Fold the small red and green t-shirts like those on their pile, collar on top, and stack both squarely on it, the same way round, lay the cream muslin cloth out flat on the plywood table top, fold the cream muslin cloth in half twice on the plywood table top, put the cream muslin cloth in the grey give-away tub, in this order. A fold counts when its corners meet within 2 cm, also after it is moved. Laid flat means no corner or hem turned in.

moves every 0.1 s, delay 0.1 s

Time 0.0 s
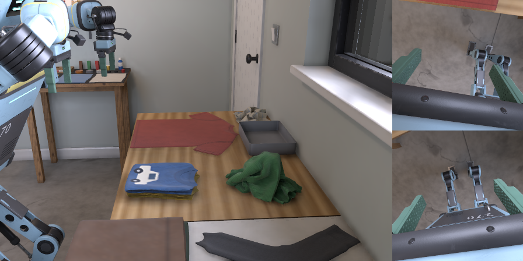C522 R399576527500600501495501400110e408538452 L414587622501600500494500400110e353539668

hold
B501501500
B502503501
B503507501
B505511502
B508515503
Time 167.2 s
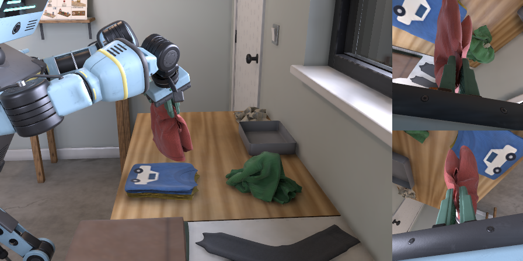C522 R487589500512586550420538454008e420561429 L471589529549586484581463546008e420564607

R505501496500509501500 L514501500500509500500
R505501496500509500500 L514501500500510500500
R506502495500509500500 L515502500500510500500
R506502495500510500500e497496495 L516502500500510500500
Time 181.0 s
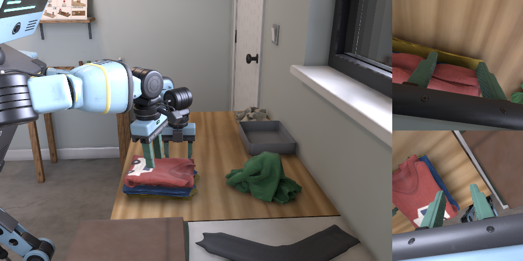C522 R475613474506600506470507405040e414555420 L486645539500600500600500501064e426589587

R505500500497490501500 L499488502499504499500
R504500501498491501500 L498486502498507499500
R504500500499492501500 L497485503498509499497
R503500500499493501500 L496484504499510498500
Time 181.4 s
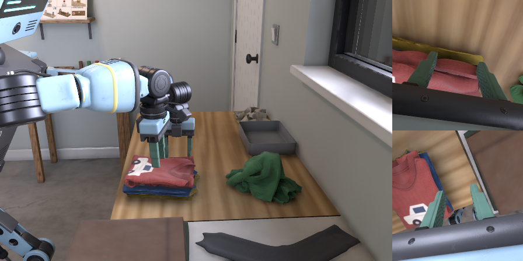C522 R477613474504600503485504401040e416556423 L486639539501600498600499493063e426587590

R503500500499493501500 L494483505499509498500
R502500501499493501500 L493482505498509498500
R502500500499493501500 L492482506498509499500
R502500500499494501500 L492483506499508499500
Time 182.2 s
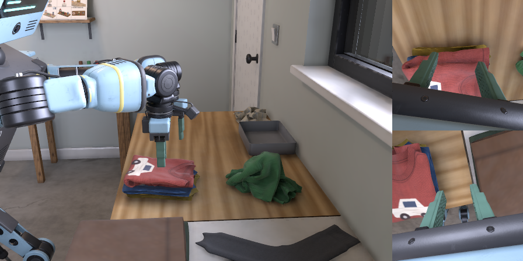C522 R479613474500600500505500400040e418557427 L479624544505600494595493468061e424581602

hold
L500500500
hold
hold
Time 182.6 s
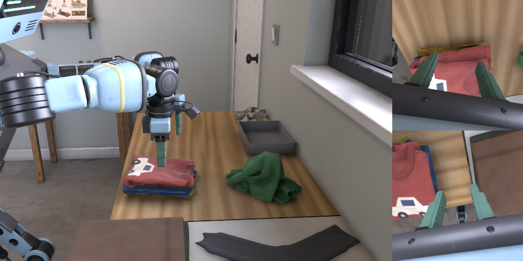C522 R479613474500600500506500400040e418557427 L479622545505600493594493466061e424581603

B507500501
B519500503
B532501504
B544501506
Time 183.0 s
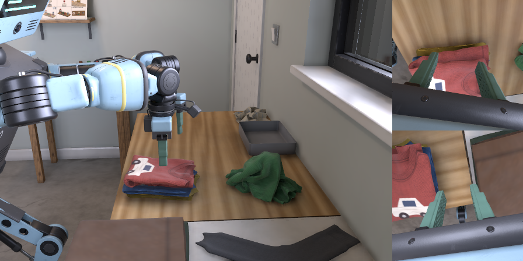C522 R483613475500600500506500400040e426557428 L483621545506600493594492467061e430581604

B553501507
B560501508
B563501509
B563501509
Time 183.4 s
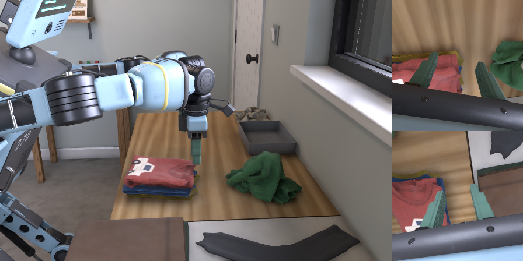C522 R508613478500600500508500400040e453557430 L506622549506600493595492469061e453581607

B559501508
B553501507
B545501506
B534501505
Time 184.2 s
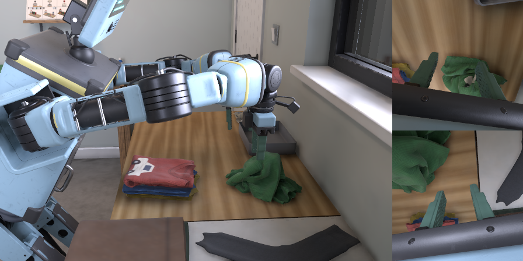C522 R543614484499600500511500401040e484557434 L539623555505600493596493472061e480581610

hold
hold
hold
R500500500
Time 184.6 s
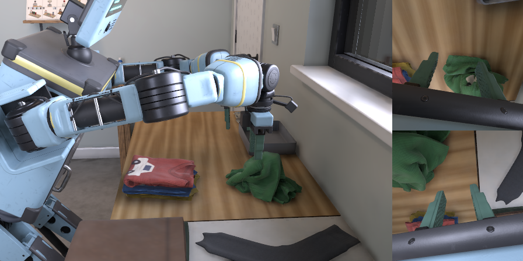C522 R542613484500600500511500401040e484557434 L538622555506600493596493472061e480581610

hold
hold
hold
R502503501 L496499496500503499497
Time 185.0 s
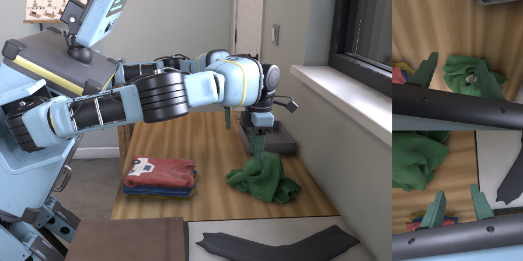C522 R543613484500600500511500401040e484557434 L538622555506600493596493472061e480581610

R503506502501501500500 L492499492500506498495
R504508503 L490499490500508498500
R505508503502501500497 L490499490500509498496
R506510504502501500497 L490498489500510497500
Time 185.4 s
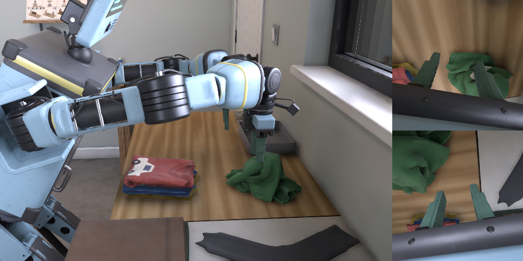C522 R544616485500600501510501401040e485560436 L535622552508599493592490463052e479581611

R506511504 L489499488500511497497
R505511504501501500500 L489499487499512497500
R506511503502501500500 L489499486499512497496
R506512504502501500500 L490500486500512497500
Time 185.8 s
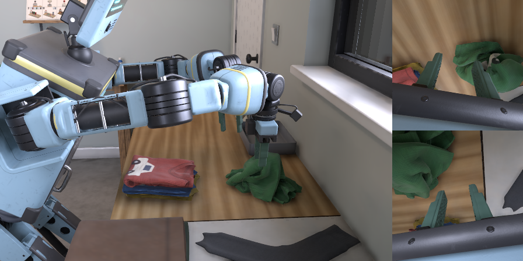C522 R546621487499600504509504400037e487563437 L530621546511599491584486448045e479582612

R506513504502501500497 L491500486500513497496
R505514504502501500497 L493500487500513497500
R505513504502501500500 L495500486499513497500
R505513504502501500500 L497501486500513496500
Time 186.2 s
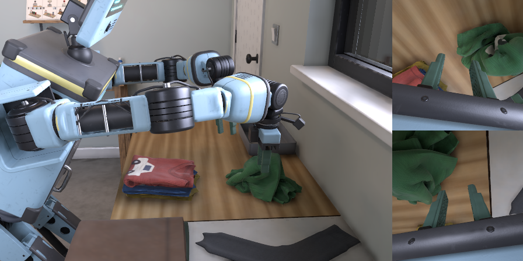C522 R549626489499600507507507400034e488567439 L526621540514598488572482433041e479582611

R505514504502501500500 L499501487500513494500
R505514504502501500500 L501502488500513494500
R504514504 L501504488500513494496
R504514504501500500500 L501505488500512494500
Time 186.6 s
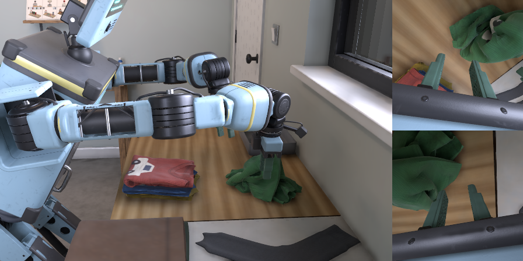C522 R551632490499600509506509401034e489571442 L526622535519597485556477420041e480583609

R504514504502500500500 L501506489500511494500
R503513503 L501507490500511494500
R503512503501500500500 L501508490501511494500
R502513503501500500500 L501508491501511494500
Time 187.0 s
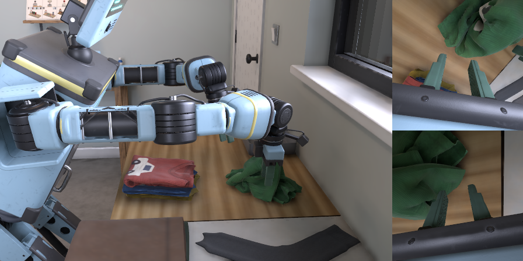C522 R552638492499599511506511401034e489575444 L526624530525595482539473412037e480585608

R502512503 L501508492500510495497
R502511503501500500500 L501507493500509495500
R502510503501500500500 L500507493500508495500
R502509502501500500500 L500507494500508496500
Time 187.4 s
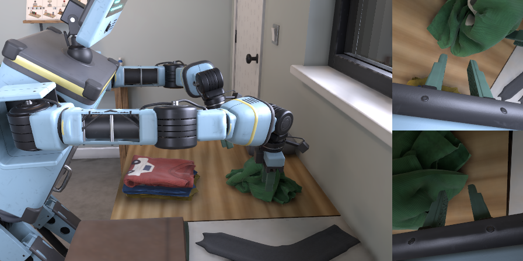C522 R553643493499599513506513401034e490578445 L527628526530593478523471407034e480587608

R501508502501500500500 L501506495500507497500
R501505501 L501504497500504498500
hold
hold
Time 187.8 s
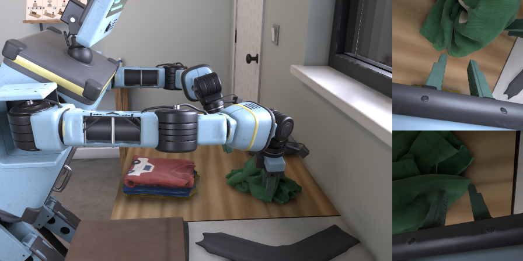C522 R554646494499599514506514401034e490580446 L527630524532592476514470406034e480588608

hold
R500503500499500500500
R500508501496500499500
R499512502495500499500
R500512502
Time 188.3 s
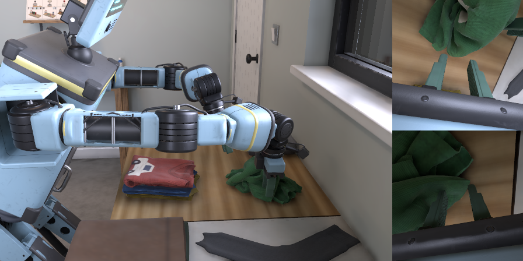C522 R554648494500599510506510401034e490581448 L527630524531592476514470406034e480588608

R500512502
R500513502
R500511501
R500507501500500500497
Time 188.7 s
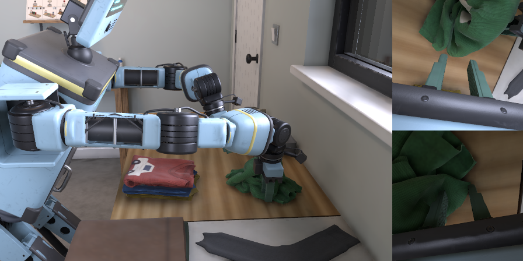C522 R554653495500600509506509401034e490583450 L527630524531592476514470406034e480588608

R499506500500500500496
R500505500500500501509
R500504499
hold
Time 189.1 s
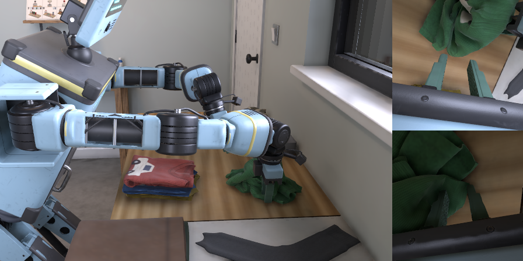C522 R554653495499600509506509401032e490584450 L527630524532592476514470406034e480588608

R500504500499500500494
R500503501
R499503503500500500490
R499503503
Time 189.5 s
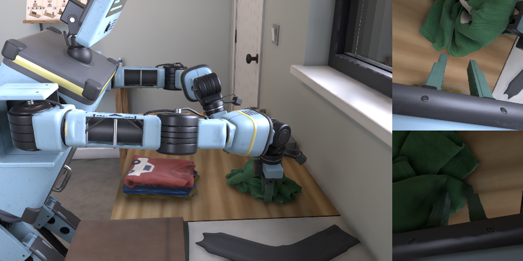C522 R554653495500600509506509401021e490583451 L527630525531592476514470406034e480588608

R499503502500500500494
R499503503
R500503503499500500495
R500503504
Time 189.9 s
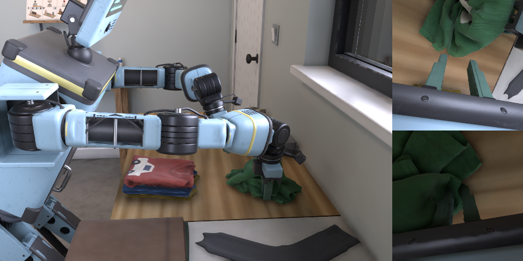C522 R554653497500600509506509401011e490583451 L527630524532592476514470406034e480588608

R499503503500500501497
R499504503
R499504503500500500495
R499503502
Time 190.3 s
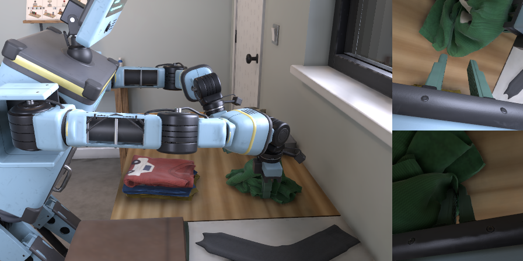C522 R554653498500600509506509401004e490584452 L527630524532592476514470406034e480588608

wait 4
R500504500
hold
hold
hold
R500497499500500499500
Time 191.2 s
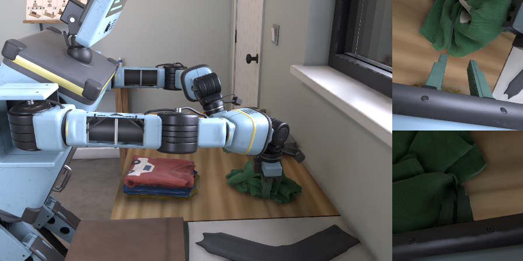C522 R554653498500600509506509401003e490584452 L527630524532592476514470406034e480588608

R501490497501500498500
R502484494502500497500
R502480493502500497500
R501478492503499497500
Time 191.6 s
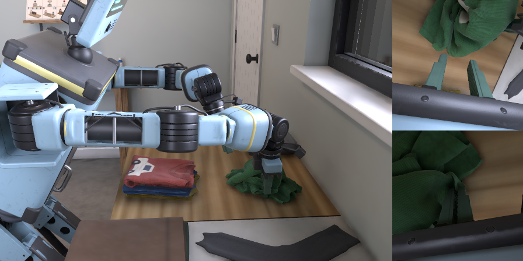C522 R554647496504599511506511401003e490580447 L527630524531592476514470406034e480588608

R501476492503499496500
R501475491502500496500 L500500500
R501475491502500497500
R501476491502500497500
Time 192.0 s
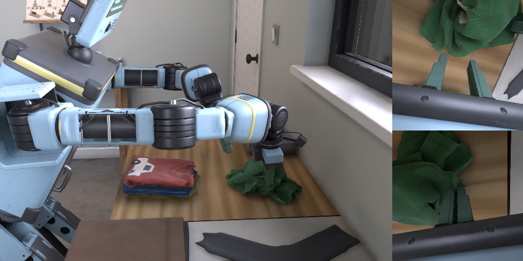C522 R555637492509598515508514401003e488574438 L527630524531592476514470406034e480588608

R502477490502500497500
R501478491501499497500
R500480491501499497500
R501483492501500498500
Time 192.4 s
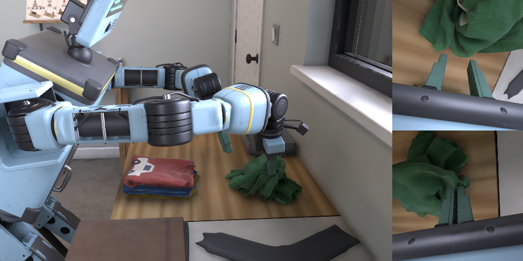C522 R555627488514598517509516402003e486569432 L527630525531592476514470406034e480588608

R501485493501500498500
R500492496
R500497499
hold
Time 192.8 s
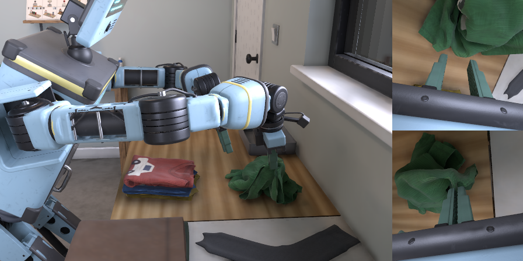C522 R555623486516597518509516402003e485568430 L527630524531592476514470406034e480588608

hold
hold
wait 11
R500500499501500500500 L501500494501500500500
R500501499503500500500 L502500489502501500500
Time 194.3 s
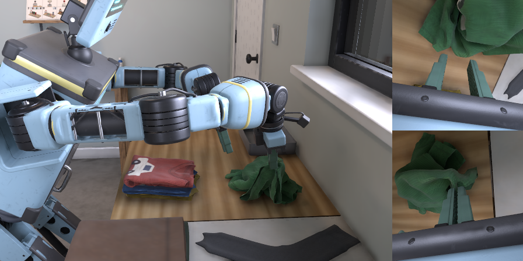C522 R555623487516597518509517402003e485568430 L527630524531592476514471405034e480588607

R500501499504499501500 L503501485502501500500
R500501499504499501500 L504502483502501500500
R500501499503500501500 L504502483503501500500
R500502499504500501500 L504502483503501499500
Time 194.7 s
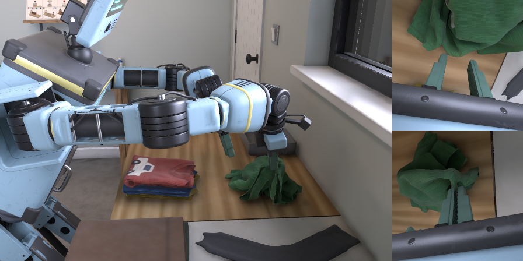C522 R555624486514596523510522403003e485569428 L528630517531593479513474404034e483587599

R500501499504499501500 L505503482503501499500
R500501498505499501500 L506504482504501500500
R501501498505499501500 L506504482504501500500
R501502497505499501500 L505505483503502500500
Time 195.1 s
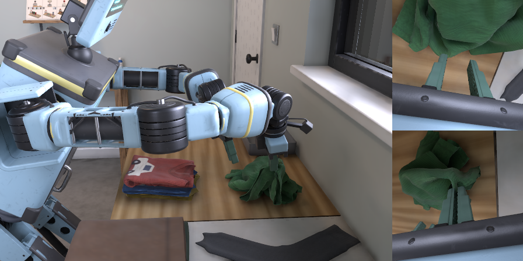C522 R555624485512594531511530405003e484571426 L531632508531594484511480403034e484586589

R500502498505499501500 L506506484503502499500
R500502498505499501500 L506507486504502499500
R500502498504500501500 L506509486504501500500
R500502498504500501500 L506511488504501500500
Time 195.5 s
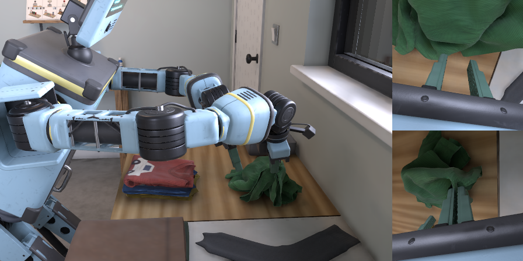C522 R555625484511593536511535407003e484574424 L533635503531594488509485401034e485586579

R500502498505499501500e497500495 L506514489504502500500
R500501498505499501500 L506515490504502500500
R500500498504499500500 L506515491504501500500
R500503497503500500500 L505514493504501500500
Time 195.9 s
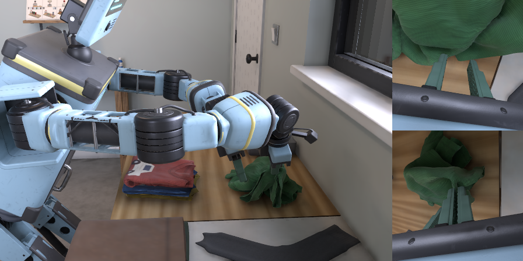C522 R555626484509590542512541410003e483574422 L536641498531595494506491401034e484587570

R500502498503500500500 L505513494503502499500
R500501498503499500500 L504512495502501499500
L503507497
R500500500501500500500
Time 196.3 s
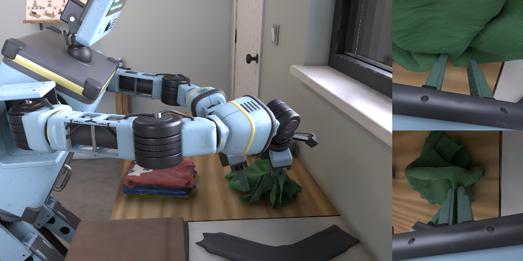C522 R555626482509589545512544411003e483576421 L538646496532595497505495400034e483589565

hold
hold
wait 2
L500503500500500501503
L501508499
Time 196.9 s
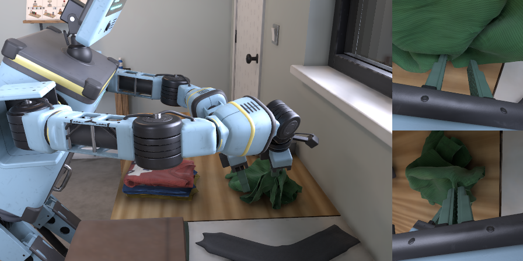C522 R555626483509588546512545411003e483576421 L538646496532595496505495400034e483589565

L502511497
L503512497
L503512498
L502513498500500499497
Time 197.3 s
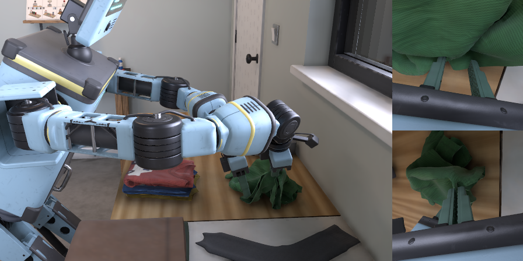C522 R555626483509588546512545411003e483576421 L539651495531595497505495400037e482592562

L502510498500500499509
L502506499500500500500
L501504500
L501504500
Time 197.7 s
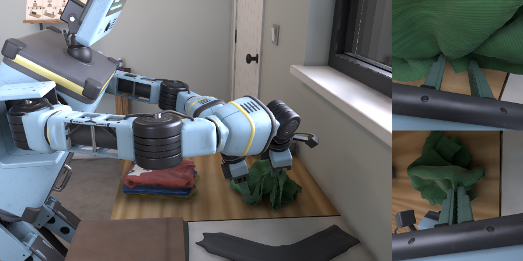C522 R555626483509588546512545411003e483576421 L539654495531595497505495400036e481593561

hold
hold
L500503500500500500494
hold
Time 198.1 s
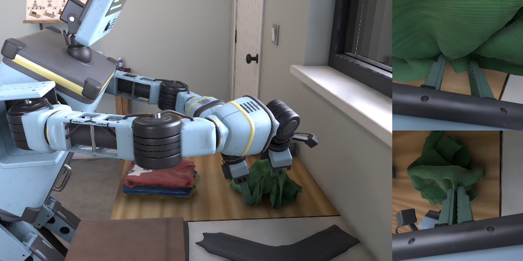C522 R555626483509588546512545411003e483576421 L540654495531595497505495400036e481593561

hold
hold
L501503500499500500495
hold
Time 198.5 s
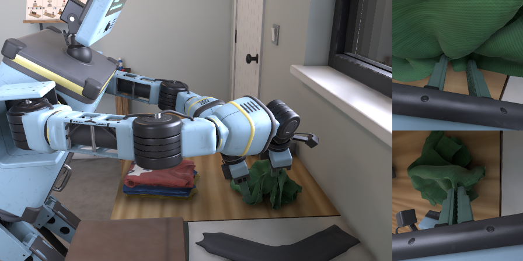C522 R555626483509588546512545411003e483576421 L540654495532595497505495400025e481593561

L500504500
hold
L500503500500500501495
hold
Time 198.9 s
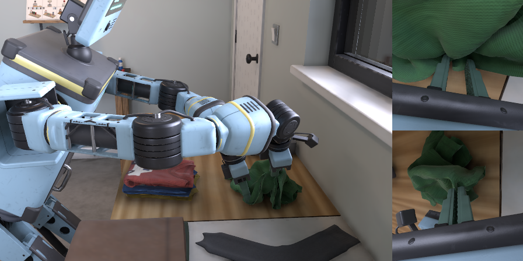C522 R555626483509588546512545411003e483576421 L540654495531595497505495400020e481593561

hold
L500504500
L500504500499501500494
hold
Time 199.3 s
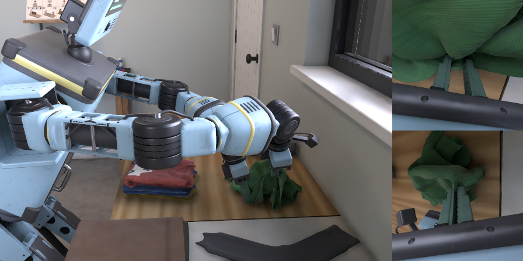C522 R555626483509588546512545411003e483576421 L540654495531595497505495400015e481593561

L500503499500500500500
hold
L500504500500500500496
hold
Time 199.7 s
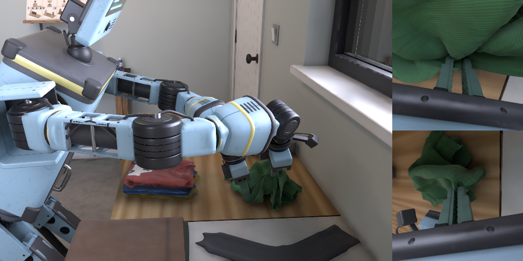C522 R555626483509588546512545411003e483576421 L540654495532595497504495400011e481593561

hold
hold
L500503500500500501496
hold
L500504500
